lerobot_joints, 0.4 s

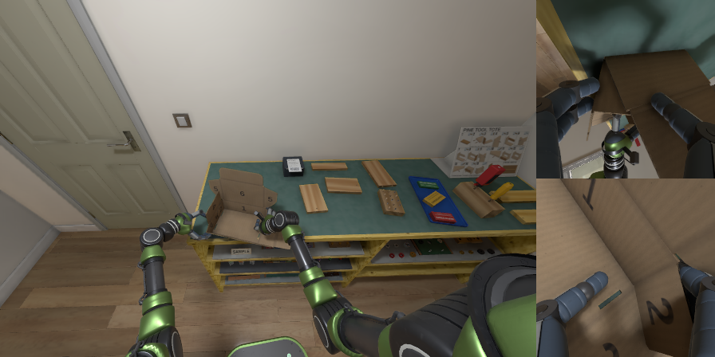R joints -10 8 86 33 -71 35, 650 -61 29, 79 13 -61, 49 -74 47, 50, tips 0 -27 143, 12 39 147, -12 41 146. L joints 17 9 85 70 -58 140, 615 193 65, 24 -67 -70, 89 -13 43, 57, tips 0 36 146, 12 -35 146, -12 -41 147. Torso joints 682. Base. Camera 109 -10 840, 70 -11 -71, -15 -99 0
{"right_j1.pos": -10.2, "right_j2.pos": 8.4, "right_j3.pos": 85.9, "right_j4.pos": 32.9, "right_j5.pos": -70.9, "right_j6.pos": 35.0, "right_grip.pos": 39, "right_thumb_x.pos": 0.0, "right_thumb_y.pos": -27.1, "right_thumb_z.pos": 143.2, "right_index_x.pos": 11.5, "right_index_y.pos": 38.8, "right_index_z.pos": 146.9, "right_middle_x.pos": -11.5, "right_middle_y.pos": 40.5, "right_middle_z.pos": 146.3, "left_j1.pos": 17.3, "left_j2.pos": 8.7, "left_j3.pos": 84.6, "left_j4.pos": 70.0, "left_j5.pos": -57.7, "left_j6.pos": 139.9, "left_grip.pos": 45, "left_thumb_x.pos": 0.0, "left_thumb_y.pos": 36.0, "left_thumb_z.pos": 146.0, "left_index_x.pos": 11.5, "left_index_y.pos": -35.2, "left_index_z.pos": 146.4, "left_middle_x.pos": -11.5, "left_middle_y.pos": -40.7, "left_middle_z.pos": 146.9, "t1.pos": 681.6, "forward.pos": 0.0, "left.pos": 0.0, "turn_left.pos": 0.0}

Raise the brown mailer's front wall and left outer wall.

{"right_j1.pos": -10.7, "right_j2.pos": 8.8, "right_j3.pos": 83.9, "right_j4.pos": 30.7, "right_j5.pos": -70.4, "right_j6.pos": 35.1, "right_grip.pos": 44, "right_thumb_x.pos": 0.0, "right_thumb_y.pos": -35.8, "right_thumb_z.pos": 145.5, "right_index_x.pos": 11.5, "right_index_y.pos": 33.2, "right_index_z.pos": 146.8, "right_middle_x.pos": -11.5, "right_middle_y.pos": 39.5, "right_middle_z.pos": 146.4, "left_j1.pos": 16.5, "left_j2.pos": 11.1, "left_j3.pos": 82.1, "left_j4.pos": 70.4, "left_j5.pos": -58.4, "left_j6.pos": 139.2, "left_grip.pos": 41, "left_thumb_x.pos": 0.0, "left_thumb_y.pos": 36.3, "left_thumb_z.pos": 145.0, "left_index_x.pos": 11.5, "left_index_y.pos": -35.1, "left_index_z.pos": 146.4, "left_middle_x.pos": -11.5, "left_middle_y.pos": -30.0, "left_middle_z.pos": 146.0, "t1.pos": 680.9, "forward.pos": 0.1, "left.pos": -0.1, "turn_left.pos": 0.0}
